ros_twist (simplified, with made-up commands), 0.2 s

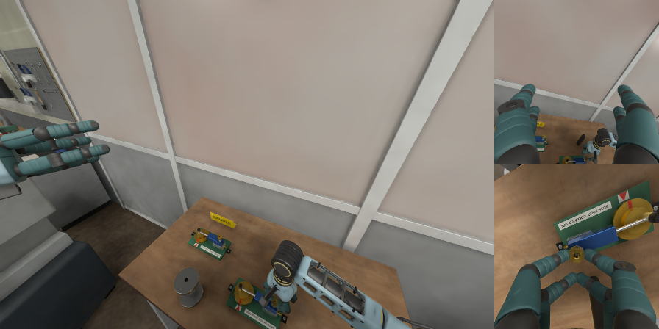R 385 -123 86, 0 0 -100, 79 62 0, 16, tips 18 -16 130, 19 16 131, -19 5 126, -19 -5 127. L 429 259 620, 74 -67 -7, -59 -70 41, 112, tips 19 66 131, 19 -66 131, -19 -66 131, -19 66 131. Base. Camera 143 -4 737, 86 -5 -50, -6 -100 0

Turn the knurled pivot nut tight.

right_twist: {linear: {x: -0.039, y: -0.011, z: 0.000}, angular: {x: 0.00, y: 0.00, z: -2.12}}
right_gripper: {position: 0.001}
right_thumb: {thumb_x: 0.000, thumb_y: -0.015, thumb_z: 0.010}
right_index: {index_x: 0.000, index_y: 0.020, index_z: 0.020}
right_middle: {middle_x: 0.000, middle_y: 0.020, middle_z: 0.015}
right_ring: {ring_x: 0.000, ring_y: -0.025, ring_z: 0.015}
left_twist: {linear: {x: 0.000, y: 0.000, z: 0.000}, angular: {x: 0.00, y: 0.00, z: 0.00}}
left_gripper: {position: 0.112}
left_thumb: {thumb_x: 0.000, thumb_y: 0.000, thumb_z: 0.000}
left_index: {index_x: 0.000, index_y: 0.000, index_z: 0.000}
left_middle: {middle_x: 0.000, middle_y: 0.000, middle_z: 0.000}
left_ring: {ring_x: 0.000, ring_y: 0.000, ring_z: 0.000}
cmd_vel: {linear: {x: 0.000, y: 0.000}, angular: {z: 0.00}}
